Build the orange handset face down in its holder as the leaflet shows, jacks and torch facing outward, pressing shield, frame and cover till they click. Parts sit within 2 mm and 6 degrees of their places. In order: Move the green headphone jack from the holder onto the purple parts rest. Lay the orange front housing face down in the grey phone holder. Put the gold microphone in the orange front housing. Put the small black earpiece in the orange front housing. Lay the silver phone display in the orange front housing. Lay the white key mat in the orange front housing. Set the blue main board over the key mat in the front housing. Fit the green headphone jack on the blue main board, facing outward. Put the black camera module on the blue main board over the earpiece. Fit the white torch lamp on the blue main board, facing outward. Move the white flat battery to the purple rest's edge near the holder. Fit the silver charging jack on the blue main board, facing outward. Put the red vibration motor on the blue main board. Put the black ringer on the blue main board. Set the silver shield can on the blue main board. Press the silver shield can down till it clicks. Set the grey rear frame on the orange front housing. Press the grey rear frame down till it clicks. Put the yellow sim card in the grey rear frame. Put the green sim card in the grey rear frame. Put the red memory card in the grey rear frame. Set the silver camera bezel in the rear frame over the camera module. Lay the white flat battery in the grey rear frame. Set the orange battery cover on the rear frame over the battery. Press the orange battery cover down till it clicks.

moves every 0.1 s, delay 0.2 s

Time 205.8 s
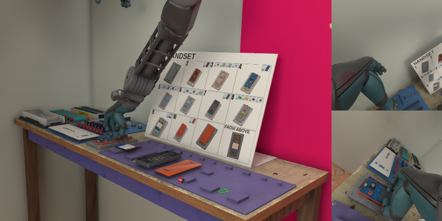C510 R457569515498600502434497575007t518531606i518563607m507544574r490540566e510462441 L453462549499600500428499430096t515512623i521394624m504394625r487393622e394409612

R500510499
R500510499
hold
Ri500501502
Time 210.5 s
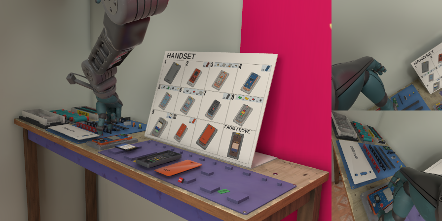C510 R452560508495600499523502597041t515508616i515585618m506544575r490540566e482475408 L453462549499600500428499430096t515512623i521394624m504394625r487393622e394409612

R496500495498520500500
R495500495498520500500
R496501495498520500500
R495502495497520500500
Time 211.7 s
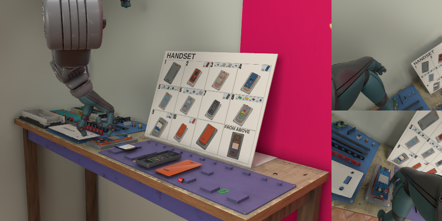C510 R447562503491600497587509549041t515508616i515585618m506544575r490540566e456488407 L453462549499600500428499430096t515512623i521394624m504394625r487393622e394409612

hold
R499501500500501500500
R499504502500506500500
R499508504500511500500
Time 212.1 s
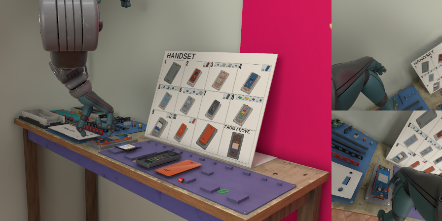C510 R447562503491600497588509547041t515508616i515585618m506544575r490540566e455488407 L453462549499600500428499430096t515512623i521394624m504394625r487393622e394409612

R498508504500514500500
R499506501500514500500
R498503499500509500500
R498501499
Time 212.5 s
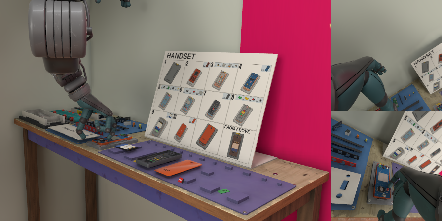C510 R446565504491600499594509532041t515508616i515585618m506544575r490540566e450491409 L453462549499600500428499430096t515512623i521394624m504394625r487393622e394409612

R497500500
R497500500
hold
hold
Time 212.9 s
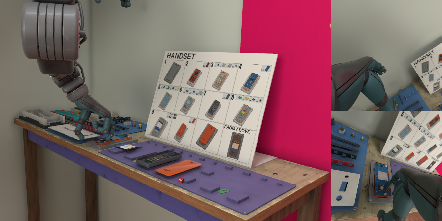C510 R445566503491600499596509527041t515508616i515585618m506544575r490540566e447492410 L453462549499600500428499430096t515512623i521394624m504394625r487393622e394409612

R501498500
R503496501
R504492501
R504490501
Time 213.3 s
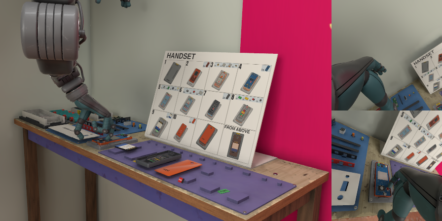C510 R445565503491600499596509528041t515508616i515585618m506544575r490540566e447492410 L453462549499600500428499430096t515512623i521394624m504394625r487393622e394409612

R503493500
R501497500
hold
hold
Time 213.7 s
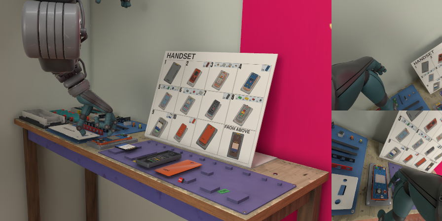C510 R447562504491600499596509527041t515508616i515585618m506544575r490540566e448492409 L453462549499600500428499430096t515512623i521394624m504394625r487393622e394409612

R506497505499506499500
R512494511499511498500
R516494516500515497500
R518496516500517497500e489514523
R519499516499519497500e489514526
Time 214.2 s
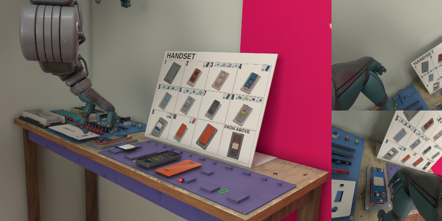C510 R449561506492600499598508520041t515508616i515585618m506544575r490540566e445494412 L453462549499600500428499430096t515512623i521394624m504394625r487393622e394409612

R520501517500519497500
R519502517500518497500
R519504515500517497500
R516506513500515497500
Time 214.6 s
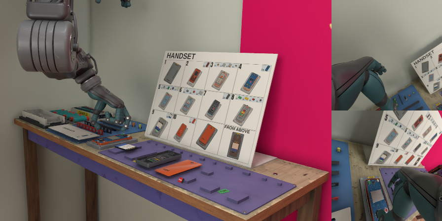C510 R457560513496600501600504494041t515508616i515585618m506544575r490540566e440499422 L453462549499600500429499430096t515512623i521394624m504394625r487393622e394409612

R511507510500511498500
R506505505500506499500
hold
hold
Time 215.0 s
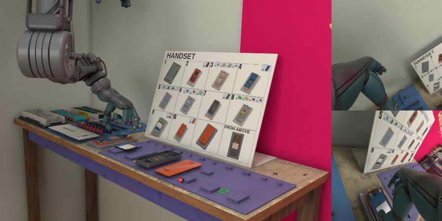C510 R464562518500600502596501473041t515508616i515585618m506544575r490540566e436503433 L453462549499600500428499430096t515512623i521394624m504394625r487393622e394409612

hold
R500499501500491500500
R501497502500481500500
R503497502500473500500e527493479
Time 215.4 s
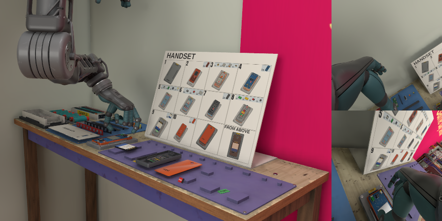C510 R464563519500600502596501472041t515508616i515585618m506544575r490540566e436503434 L453462549499600500428499430096t515512623i521394624m504394625r487393622e394409612

R503498502500470500500
R503498503500469500500
R502498503501469500500
R502499503501469500500e535485482
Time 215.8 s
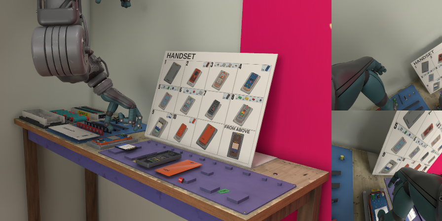C510 R465562520500600501599500511041t515508616i515585618m506544575r490540566e446501427 L453462549499600500428499430096t515512623i521394624m504394625r487393622e394409612

R502500502500469500500
R503500503500470500500
R502500503500470501500
R502499503500469501500
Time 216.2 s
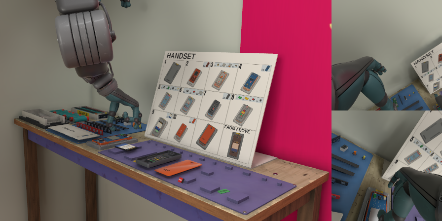C510 R466561521500600501585499553041t515508616i515585618m506544575r490540566e459495419 L453462549499600500428499430096t515512623i521394624m504394625r487393622e394409612

R503499503500469500500e537478495
R503500503501469500500
R503501503500469501500
R503501502500469501500
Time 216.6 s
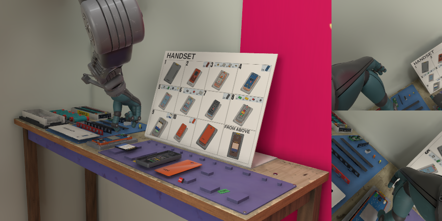C510 R466561522501600500554499584041t515508616i515585618m506544575r490540566e473487416 L453462549499600500429499430096t515512623i521394624m504394625r487393622e394409612

R503500503500469501500
R503500503500469501500
R503500504500469501500
R503501504500469501500
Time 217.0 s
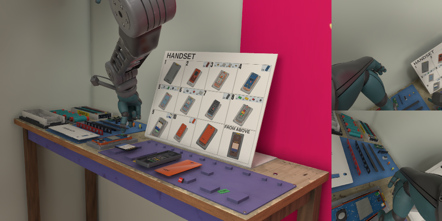C510 R467561523500600500511500599041t515508616i515585618m506544575r490540566e487479418 L453462549499600500428499430096t515512623i521394624m504394625r487393622e394409612

R502501504500469501500
R502501504500469501500
R503502504500470500500
R503503503499475500500
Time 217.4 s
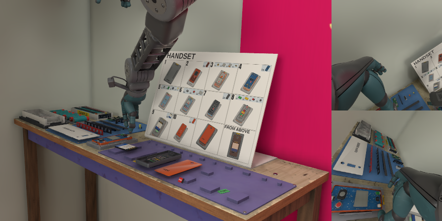C510 R467562524500600500467500594041t515508616i515585618m506544575r490540566e500470426 L453462549499600500428499430096t515512623i521394624m504394625r487393622e394409612

R501503503499481501500
R500502501499489501500
hold
hold
